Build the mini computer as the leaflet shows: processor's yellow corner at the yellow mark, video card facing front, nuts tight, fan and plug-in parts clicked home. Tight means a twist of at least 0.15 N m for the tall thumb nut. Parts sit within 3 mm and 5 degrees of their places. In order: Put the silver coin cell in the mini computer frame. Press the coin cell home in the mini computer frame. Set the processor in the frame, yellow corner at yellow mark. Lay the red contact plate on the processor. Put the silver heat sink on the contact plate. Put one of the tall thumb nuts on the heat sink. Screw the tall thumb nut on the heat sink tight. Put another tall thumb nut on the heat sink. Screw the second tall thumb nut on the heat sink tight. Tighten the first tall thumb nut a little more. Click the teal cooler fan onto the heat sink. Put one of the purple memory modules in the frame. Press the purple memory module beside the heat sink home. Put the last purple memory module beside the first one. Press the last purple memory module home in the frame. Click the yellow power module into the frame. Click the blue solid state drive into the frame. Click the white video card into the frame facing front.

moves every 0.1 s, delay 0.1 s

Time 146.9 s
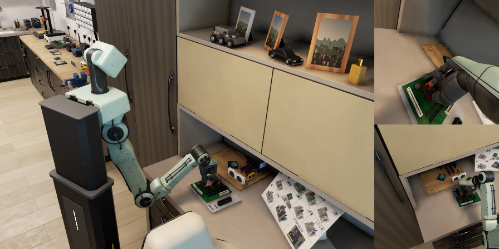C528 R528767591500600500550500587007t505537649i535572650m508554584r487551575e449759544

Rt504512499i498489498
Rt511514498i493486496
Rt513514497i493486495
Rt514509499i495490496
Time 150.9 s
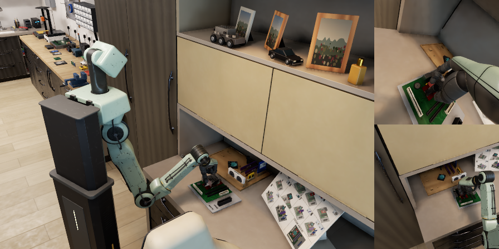C528 R528767591500600500550500587004t503539649i537570650m508554584r487551575e449759544

Rt512515498i492485495
Rt514509499i494489496
hold
Rt514509498i495490496
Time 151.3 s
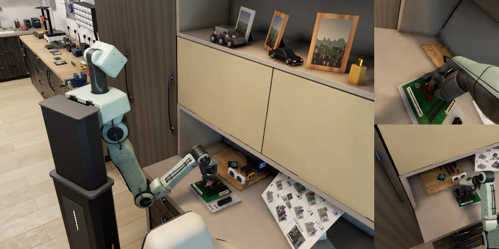C528 R528767591500600500550500587000t507542649i534566649m508554584r487551575e449759544

Ri494490495
Rt514512497i493489495
Rt514513496i494489495
Rt514514495i495488494
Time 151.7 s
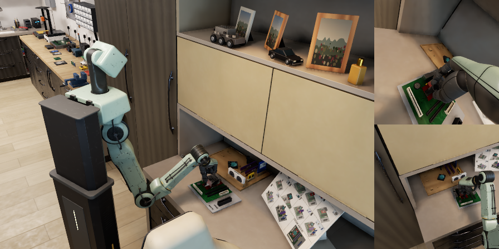C528 R528767591500600500550500587005t511538649i528570650m508554584r487551575e449759544

Rt513516495i496486495
hold
Rt503500499i497501500
Rt502497499i499503499
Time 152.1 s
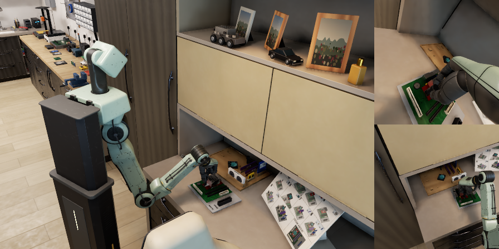C528 R528767591500600500550500587008t518537649i522572650m508554584r487551575e449759544

Rt501496499i499505499
Rt498497500i502503500
Rt492500500i508500500
Rt487505500i513496500
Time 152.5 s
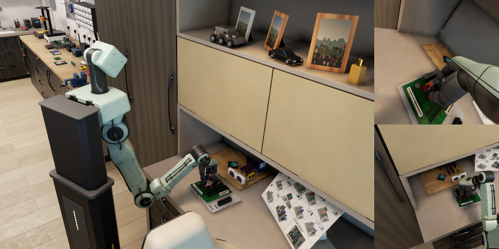C528 R528767591500600500550500587014t517532648i523577650m508554584r487551575e449759544

Rt486508500i513492500
Rt492509500i507492500
Rt501511500i499490499
Rt510514499i493486496
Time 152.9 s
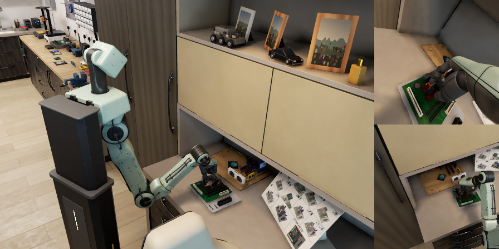C528 R528767591500600500550500587001t503541649i537569650m508554584r487551575e449759544

Rt513514498i493485495
Rt514509499i495490496
Ri495490496
Rt514509498i494490495
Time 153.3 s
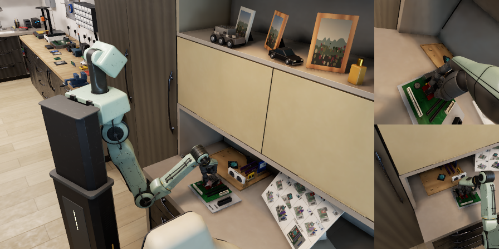C528 R528767591500600500550500587000t507542649i533566650m508554584r487551575e449759544

Rt515511497i494489495
Rt515512496i494489494
Rt514513495i494488494
Rt514515495i495487494
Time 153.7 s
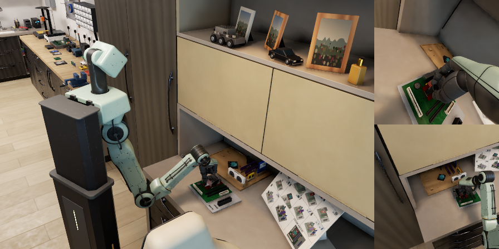C528 R528767591500600500550500587006t513538649i527571650m508554584r487551575e449759544

Ri497486495
Rt510517495i499485495
Rt502499499i498502500
Rt500495499i499505500
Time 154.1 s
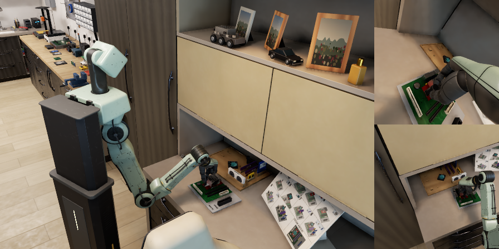C528 R528767591500600500550500587008t519537649i522573650m508554584r487551575e449759544

Ri501505500
Rt494498500i506502500
Rt488503500i511497500
Rt485507500i513493500
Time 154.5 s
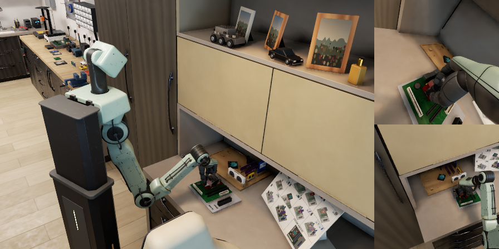C528 R528767591500600500550500587013t513533648i528576650m508554584r487551575e449759544

Rt490509500i510492500
R500500500t498510500i503491499
Rt507513499i495488497
Rt512514498i492485495
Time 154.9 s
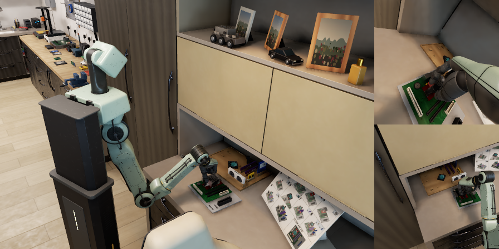C528 R528767591500600500550500587000t504542649i536567650m508554584r487551575e449759544

Rt514509499i494490496
hold
Rt514509498i495490495
Rt514511497i495490495
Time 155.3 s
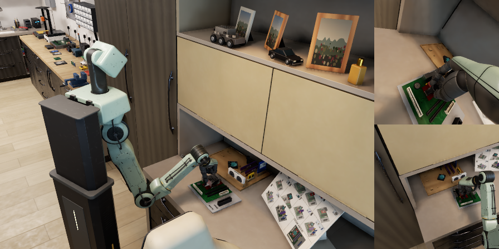C528 R528767591500600500550500587000t507541649i533566650m508554584r487551575e449759544

Rt514512496i494489494
Rt514513496i494488495
Rt513514495i494487494
Rt513516495i496486495
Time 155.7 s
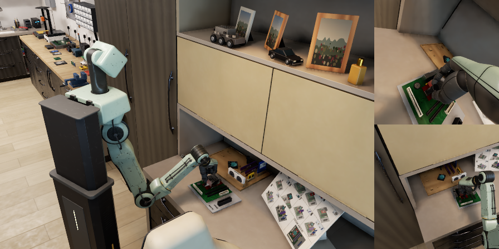C528 R528767591500600500550500587006t513538649i527571650m508554584r487551575e449759544

Ri498485495
Rt503500500i498501500
Rt501497500i499504500
Rt500496499i500505499
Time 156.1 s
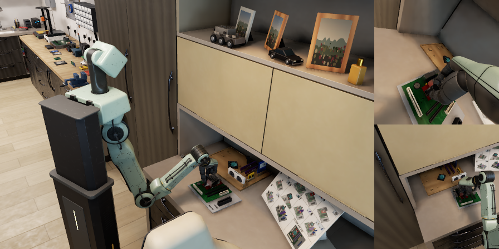C528 R528767591500600500550500587009t519536649i521574650m508554584r487551575e449759544

Rt496497499i503503499
Rt490500500i509499500
Rt486505500i513495500
Rt487508500i512492500
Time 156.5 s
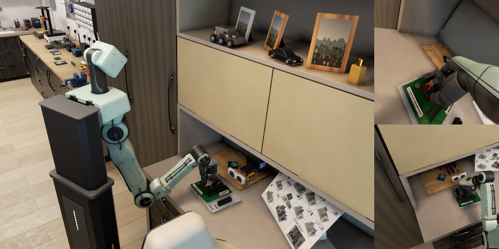C528 R528767591500600500550500587013t512533649i528576650m508554584r487551575e449759544

Rt494509500i506492500
Rt504512499i498489498
Rt511514498i493486496
Rt513514498i493486495
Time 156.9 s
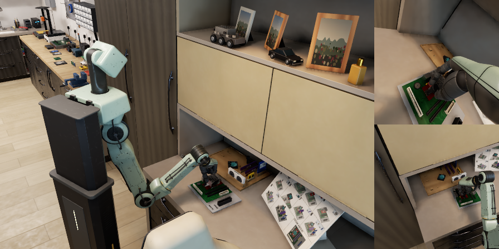C528 R528767591500600500550500587000t505543649i535565649m508554584r487551575e449759544

Rt514509499i495490496
Ri495490496
Rt514510498i494490496
Rt514511497i493490495
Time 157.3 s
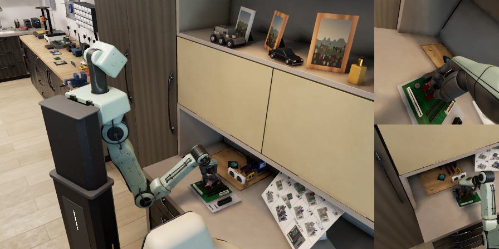C528 R528767591500600500550500587000t508541649i533567650m508554584r487551575e449759544

Rt515512496
Rt514514495i495488494
Rt513516494i496486494
hold
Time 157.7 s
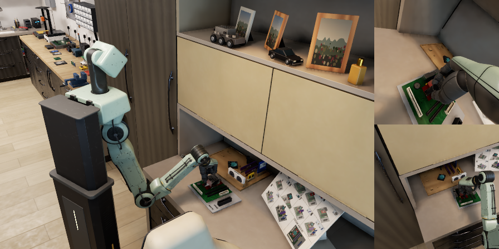C528 R528767591500600500550500587006t515537649i526571650m508554584r487551575e449759544

Rt509517495i499485495
Rt502498500i499503500
Rt501496500i499506500
R499500500t498496500i501505500
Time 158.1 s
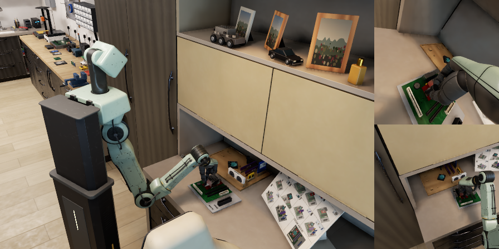C528 R528767591500600500550500587010t519535649i522574650m508554584r487551575e449759544

Rt493499500i507501500
Rt487503500i512496500
Rt486508500i513493500
Rt491509500i509492500
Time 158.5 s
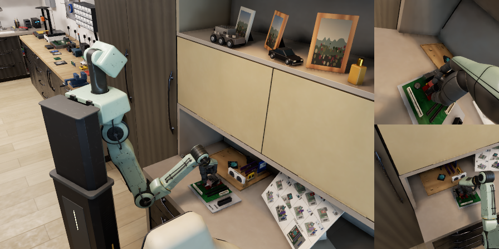C528 R528767591500600500550500587011t509534649i531575650m508554584r487551575e449759544

Rt500510499i501491498
Rt509513498i495487496
Rt512514498i492485495
Rt514509499i494490497
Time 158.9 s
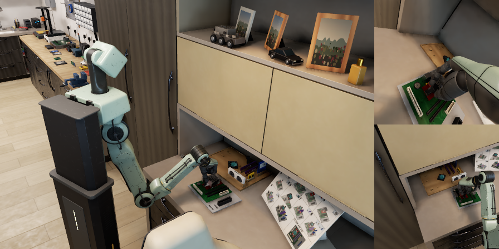C528 R528768591500600500550500587000t505543648i535565649m508554584r487551575e449759544

hold
Rt514510498i495490496
Rt514511497i494490495
Rt514512496i494489494
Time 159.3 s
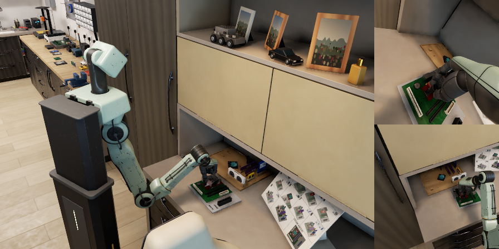C528 R528767591500600500550500587002t509540649i531568650m508554584r487551575e449759544

Rt514514495i494488494
Rt513515495i495487495
Rt512517495
hold
